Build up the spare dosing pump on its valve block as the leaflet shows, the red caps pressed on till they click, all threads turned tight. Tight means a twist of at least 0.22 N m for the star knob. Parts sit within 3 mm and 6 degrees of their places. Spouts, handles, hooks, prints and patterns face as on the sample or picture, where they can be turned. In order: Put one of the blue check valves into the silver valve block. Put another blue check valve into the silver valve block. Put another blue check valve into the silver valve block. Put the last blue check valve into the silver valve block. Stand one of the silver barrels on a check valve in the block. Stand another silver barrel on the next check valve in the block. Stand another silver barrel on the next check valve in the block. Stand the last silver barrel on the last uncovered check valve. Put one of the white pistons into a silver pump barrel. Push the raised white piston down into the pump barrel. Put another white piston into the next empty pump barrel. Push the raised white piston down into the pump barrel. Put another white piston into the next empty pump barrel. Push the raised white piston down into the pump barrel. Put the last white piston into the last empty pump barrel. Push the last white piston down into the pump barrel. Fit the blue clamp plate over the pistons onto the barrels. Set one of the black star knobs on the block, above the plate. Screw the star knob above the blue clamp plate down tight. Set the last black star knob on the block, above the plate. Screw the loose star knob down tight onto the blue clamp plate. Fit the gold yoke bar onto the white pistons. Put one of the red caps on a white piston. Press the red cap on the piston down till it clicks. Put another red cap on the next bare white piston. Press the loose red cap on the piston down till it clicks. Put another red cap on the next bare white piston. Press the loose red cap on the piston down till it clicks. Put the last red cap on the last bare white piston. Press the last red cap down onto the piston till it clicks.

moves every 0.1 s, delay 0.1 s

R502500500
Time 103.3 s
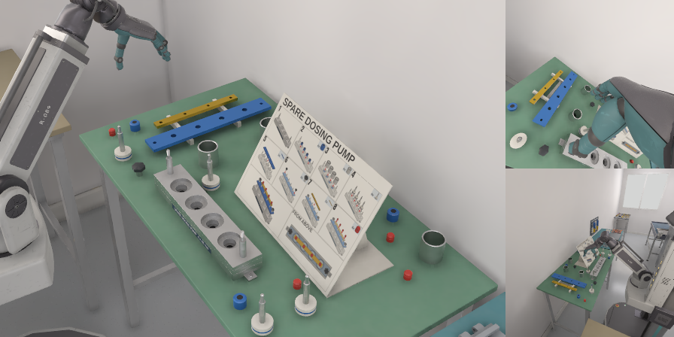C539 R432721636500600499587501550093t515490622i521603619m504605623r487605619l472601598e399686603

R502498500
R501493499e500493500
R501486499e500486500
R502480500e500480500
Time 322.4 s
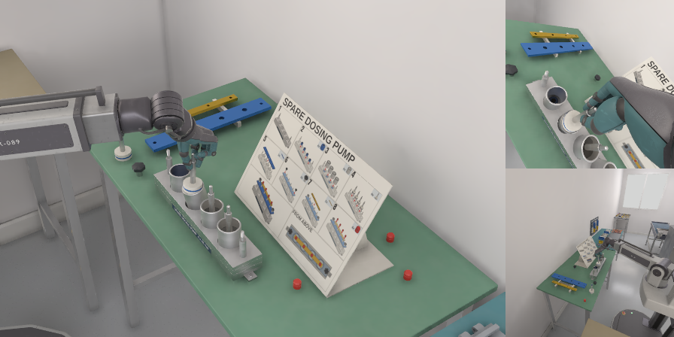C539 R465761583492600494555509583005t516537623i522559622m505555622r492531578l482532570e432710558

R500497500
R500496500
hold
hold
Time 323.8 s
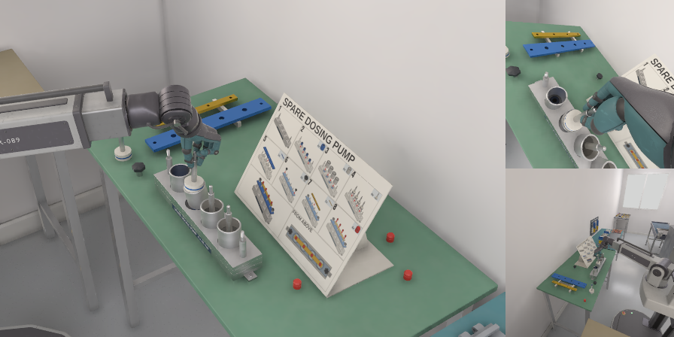C539 R466760583484598490554517583005t515537624i522559622m505555622r492531578l482532570e438708561

R503497501498500503500
R502498501499500502500
hold
hold
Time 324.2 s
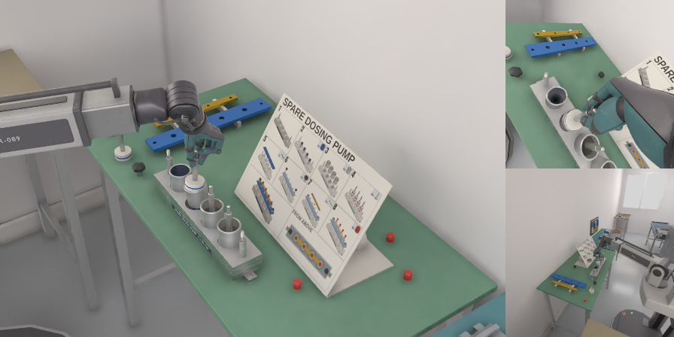C539 R467760583480597488553521582005t515537624i522558622m505555622r492531578l482532570e441707562

R499499499
R497499498
R496499498
R496499498
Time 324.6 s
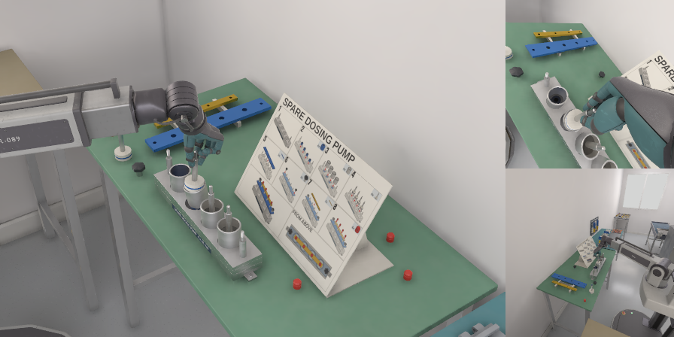C539 R466760583480597488553521582005t515536624i522558622m505555622r492531578l482532570e440707561

R497499498
R497499498
R499501499
R501503500
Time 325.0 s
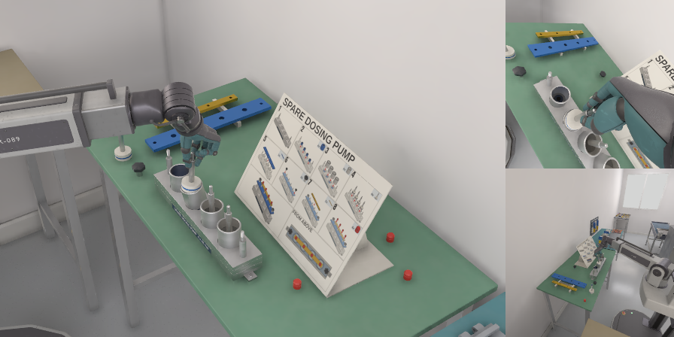C539 R465760582480597488553520582005t515536624i522558622m505555622r492531578l482532570e438707560

R503502501499500501500
R504501503499500502500
R505500504499500502500
R506501504498500503500
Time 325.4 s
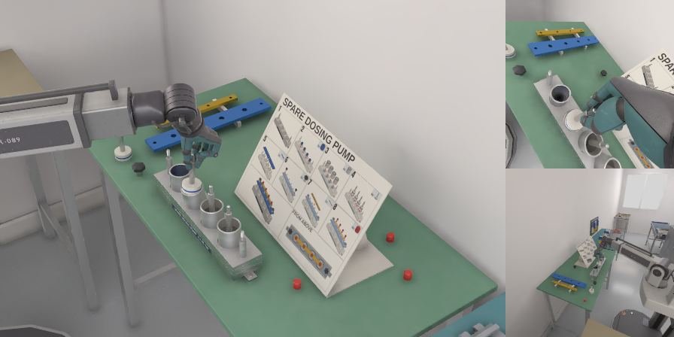C539 R466761583479597487553522582005t515536624i522558622m505555622r492531578l482532570e440708562

R507501504498500503500
R507501504498500503500
R506501504
R505500503499500502500
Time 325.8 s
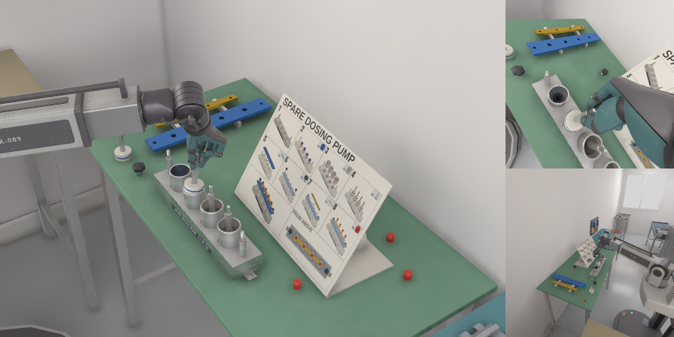C539 R468762584475595484552527581005t515536624i522558622m505555622r492531578l482532570e445709564

R503500502
hold
hold
R501499500
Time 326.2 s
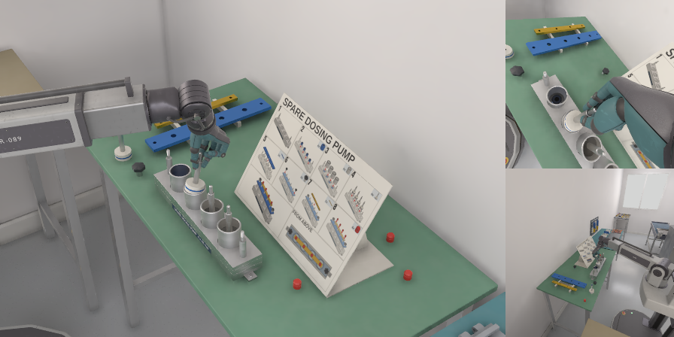C539 R469762585473595484551528581005t515536624i522558622m505555622r492531578l482532570e446709565

R501500500t498503499i499495499m500497499
Rt499501500i500498500m500499500
R501499500t500499500i500501500m500501500
hold
R500499500i500501500
Rt500499499i500501500m500501499
Rt500497499i500503500m500503499
Rt500493499i500508500m500508500
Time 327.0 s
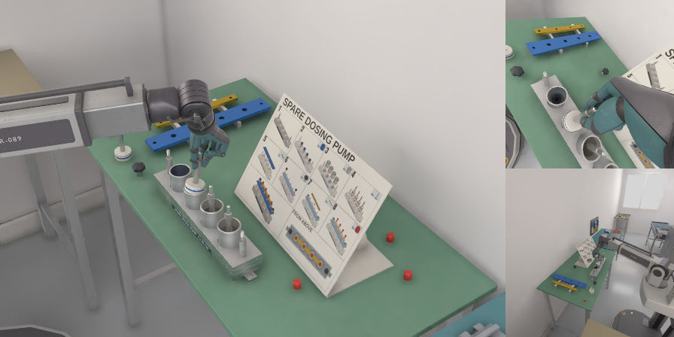C539 R469762585473595484551528581010t515535623i522561623m504557622r492531578l482532570e446708565

Rt500491499i501513499m501513500
R501497500501501498500t500490499i501516499m501516500
R501494501502503496500t500490500i501514500m502515500
R502491501503505493500i501507501m501507501
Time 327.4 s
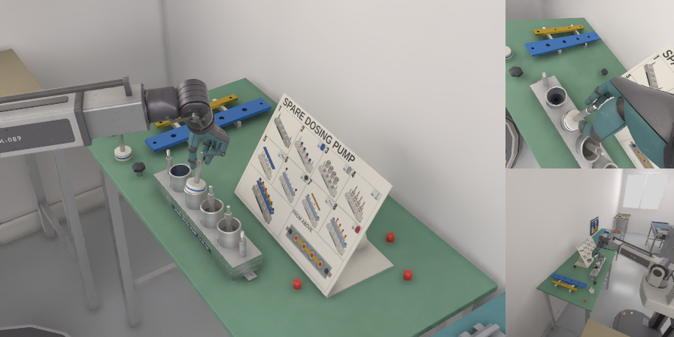C539 R469761585476596486554525580039t515523622i523579622m505575622r492531578l482532570e445708564

R502488501504507491500t500496500i501500501m501501501
R501486501505508489500
R502485501506508489500i500497500
R502487502505507490500i500497500
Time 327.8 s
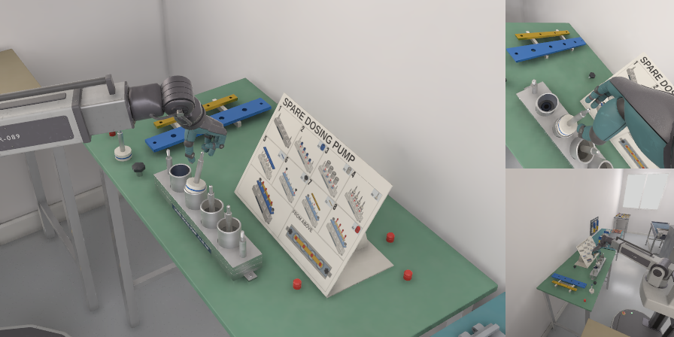C539 R470755586490599495565511575043t515520622i524579623m506576623r492531578l482532570e435705562

R502490502504506492500
R501493501503504494500
R501494500502503496500
R501495500501502498500
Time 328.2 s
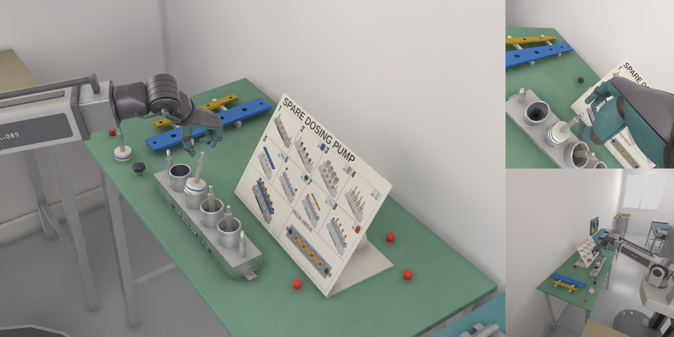C539 R471751586499600500571501570042t515520622i524576623m506576623r492531578l482532570e430704561

R501495501
R501495501
R501495500
hold
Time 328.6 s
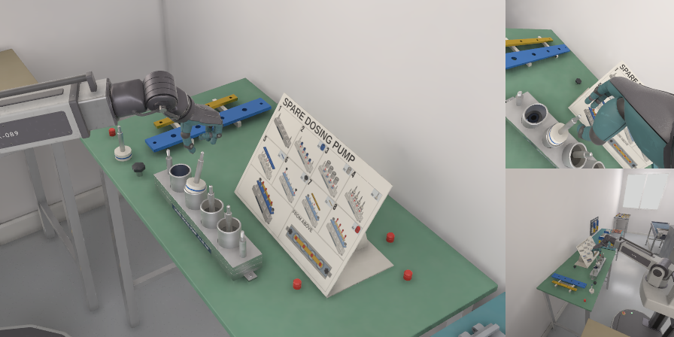C539 R471749586500600500571500570042t515520622i524576623m506576623r492531578l482532570e429702561

R501499500
hold
hold
B499500500
B490500500
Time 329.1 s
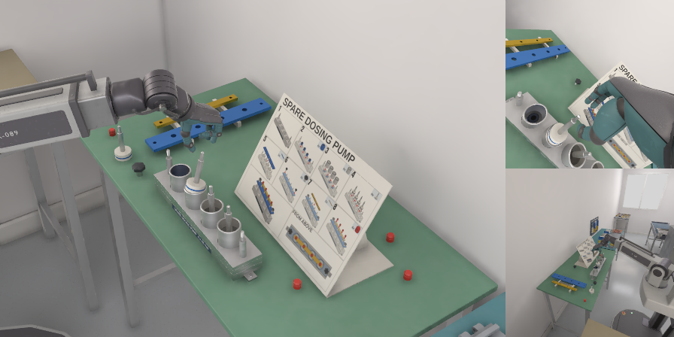C539 R471749586500600500571500570042t515520622i524576623m506576623r492531578l482532570e429702561

B476499500
B463499500
R497497497500500499500 B460499500
B468499500
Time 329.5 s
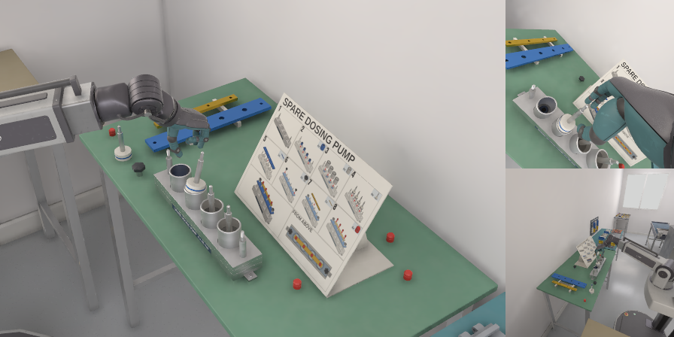C539 R459748579500600500571500570042t515520622i524576623m506576623r492531578l482532570e418702554

B484500500
hold
R504503503
hold
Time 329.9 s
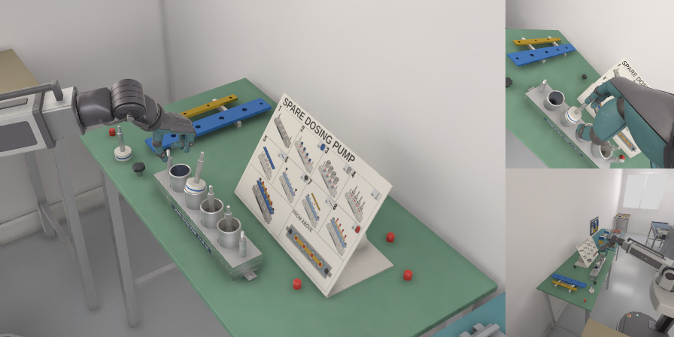C539 R457749578500600500571500570042t515520622i524576623m506576623r492531578l482532570e415702552

hold
hold
hold
hold
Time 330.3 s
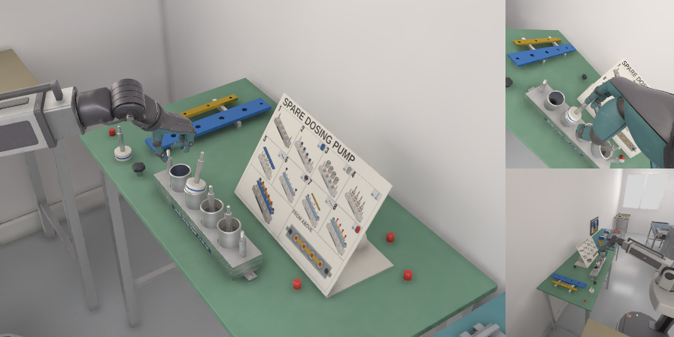C539 R456749577500600500571500570042t515520622i524576623m506576623r492531578l482532570e414702552

R502501499500503500500
R502502498500506500500
R502503497500508500500
R503504496500511500500
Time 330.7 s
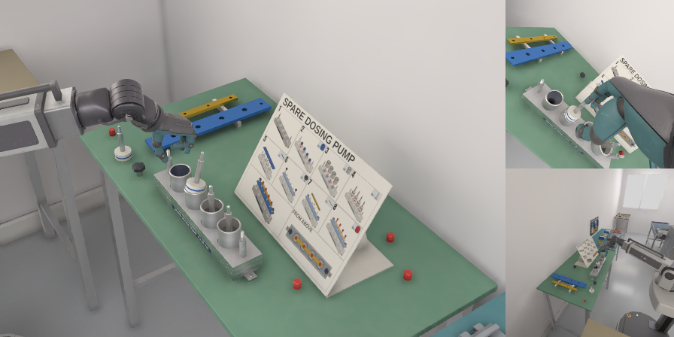C539 R456749576500600500576500564042t515520622i524576623m506576623r492531578l482532570e413702552

R504504495500511500500
R503504496500510501500
R502503497500508500500
R502502498500505500500
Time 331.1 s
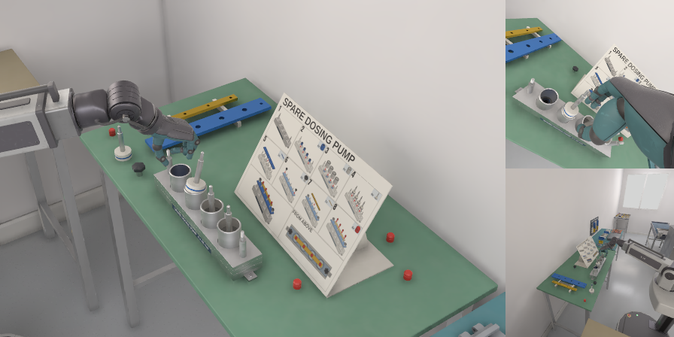C539 R457751574500600500585500552042t515520622i524576623m506576623r492531578l482532570e411704553

R502501499500503500500
hold
hold
R500505500
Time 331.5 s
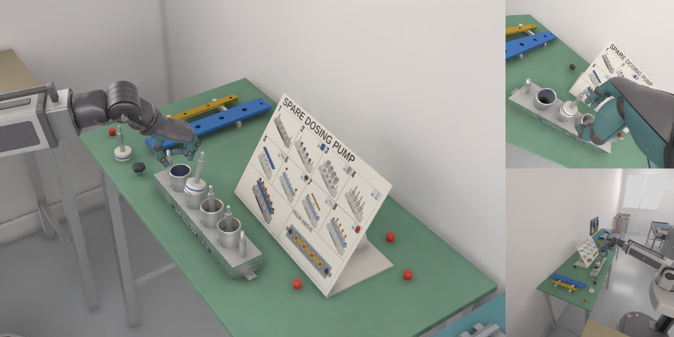C539 R457751574500600500587500550042t515520622i524576623m506576623r492531578l482532570e411704554

R501511500
R501518501
R501523501
R501527501
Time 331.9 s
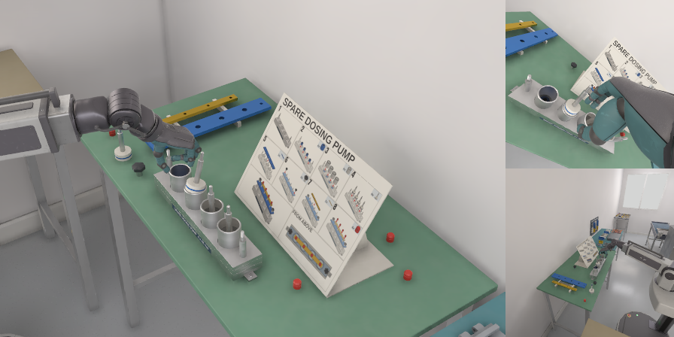C539 R457757574500600500587500550042t515520622i524576623m506576623r492531578l482532570e411707554

R502528501
R502526501
R501521500
R501514500
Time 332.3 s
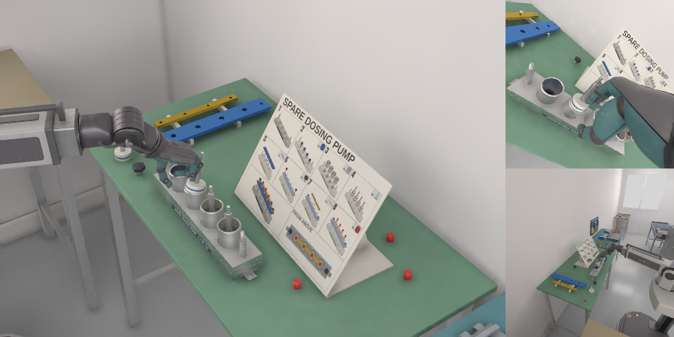C539 R458769575500600500587500550042t515520622i524576623m506576623r492531578l482532570e411718554

R501510500
R501506500
R500505500
R500504500
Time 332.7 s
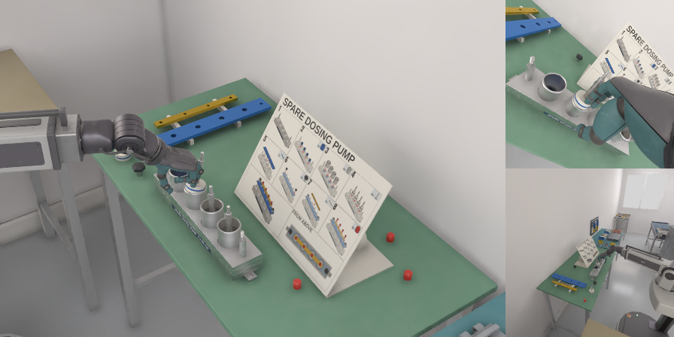C539 R458772574500600500587500550042t515520622i524576623m506576623r492531578l482532570e411721554

R500504500
R500505500
R500506499i500499500
R500507499
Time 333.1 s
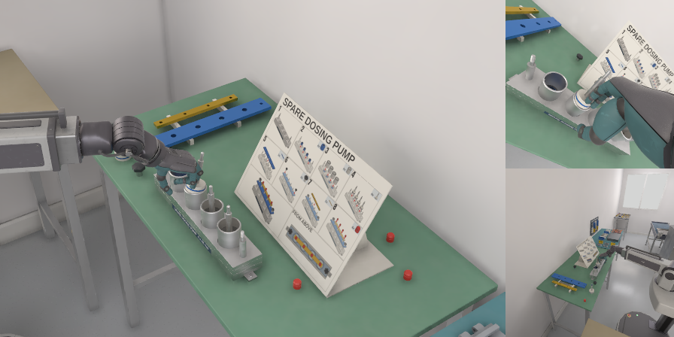C539 R457773574501600501587499550042t515520622i524577623m506576623r492531578l482532570e411722553

R500509500
R500510500
R500511500i500498500
Ri500497500
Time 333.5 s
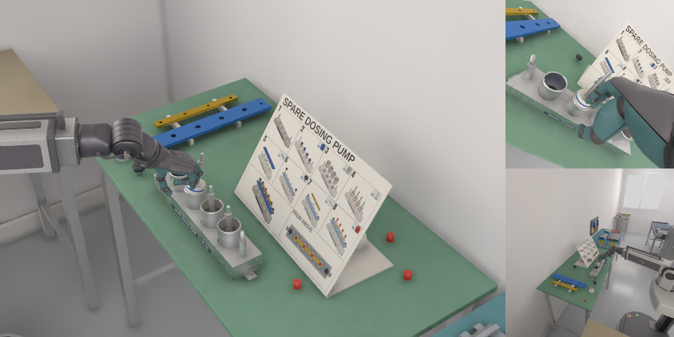C539 R457774574501600502587498550042t515519622i524577623m506576623r492531578l482532570e410723553

hold
hold
R499499499
R498493498
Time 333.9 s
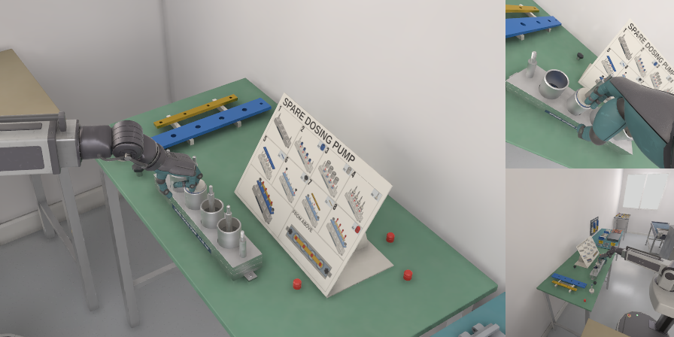C539 R457775574501600501587499550041t515519622i524576623m506575623r492531578l482532570e410724553

R498483498i501500500
R498474499i500501500
R499467500
R501462500
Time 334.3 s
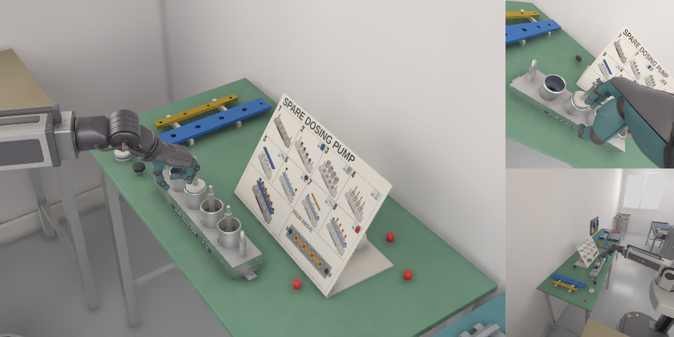C539 R456764573500600500587500550041t515519622i524575623m506576623r492531578l482532570e409715553

R503463501
R505468503
R510482508
R514495511
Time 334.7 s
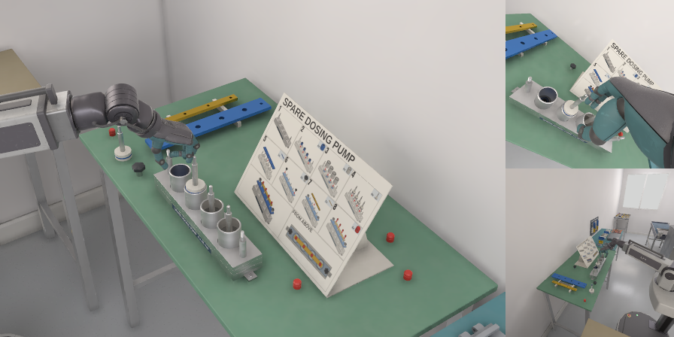C539 R458751575500600500587500550041t515519622i524576623m506576623r492531578l482532570e411704554

R513500510
R509501507
R505501503
hold
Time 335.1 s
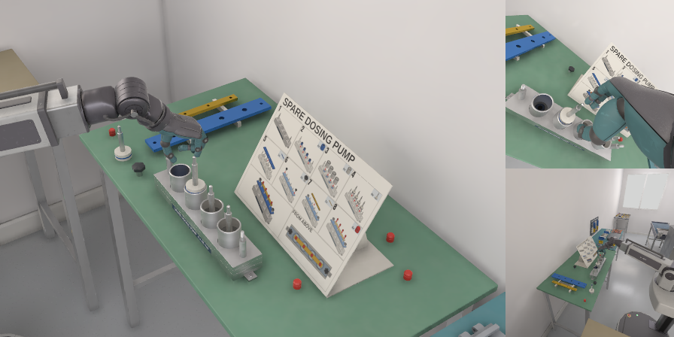C539 R462751578500600500587500550041t515519622i524576623m506576623r492531578l482532570e415704557

hold
hold
R499504500
R497506500
R498506500
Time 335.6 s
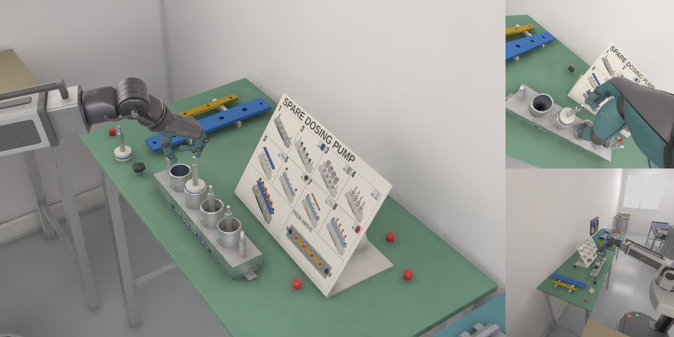C539 R462752578500600500587500550041t515519622i524576623m506576623r492531578l482532570e415704557

R500504500
R501505500
R501507500
R500510499
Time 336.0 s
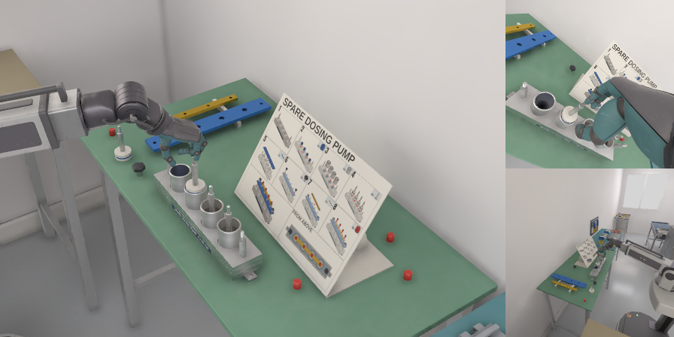C539 R461754578500600500587500550041t515519622i524575623m506576623r492531578l482532570e414706557

R499516498
R498520498
R499520498
R500520499
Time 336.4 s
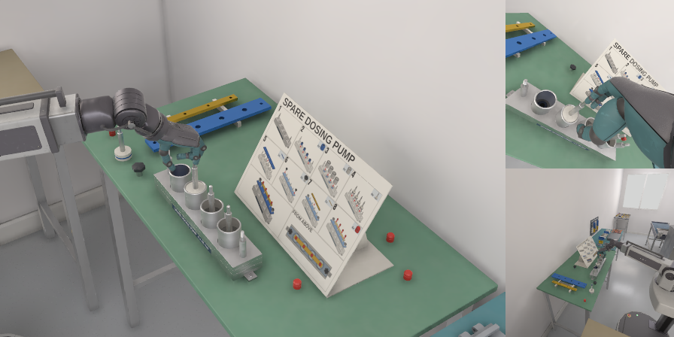C539 R460758577501600501587498550042t515519622i524577623m506576623r492531578l482532570e413711556

R501520499
R501517500
R501514500i500499500
hold
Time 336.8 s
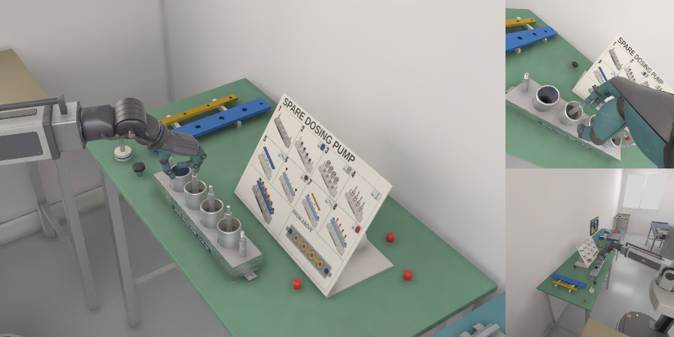C539 R460763577501600502587498550042t515519622i524576623m506576623r492531578l482532570e413714555

hold
R499505502
R496501506
R492498518498503502500
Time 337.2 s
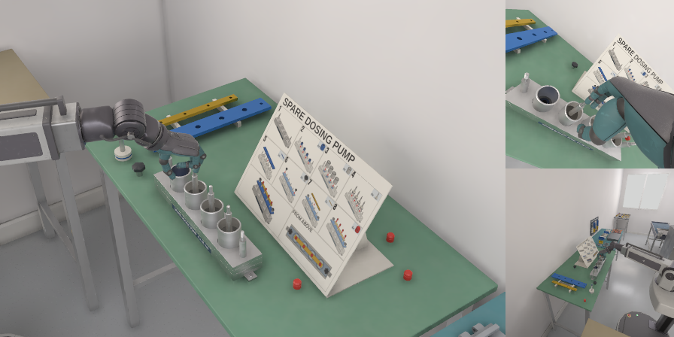C539 R460763577502600502587498550042t515519622i523576623m506576623r492531578l482532570e412713556

R487497529499506502500
R481498539499509501500
R477502546500511501500
R474504548500511500500
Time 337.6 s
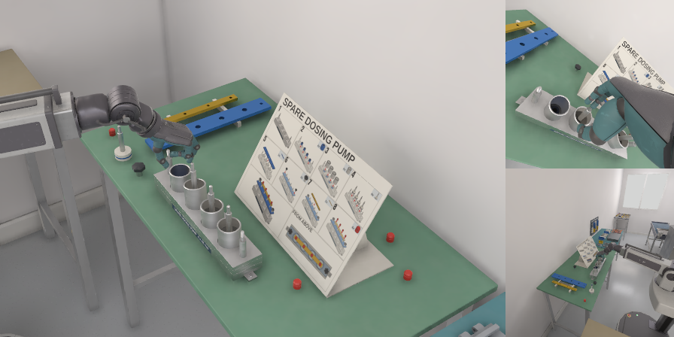C539 R453762591500600500592500540041t515519622i524576623m506576623r492531578l482532570e404713571

R472505547500511500500
R470505546501512501500
R469505545501512501500
R467505543500511501500
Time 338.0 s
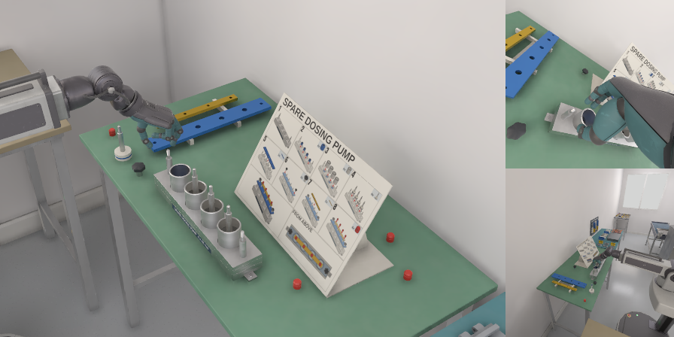C539 R442764609500600500597500526041t515519622i524576623m506576623r492531578l482532570e394714586

R465505542500511501500
R464505540501511500500
R463506538501511500500
R465506534501511501500
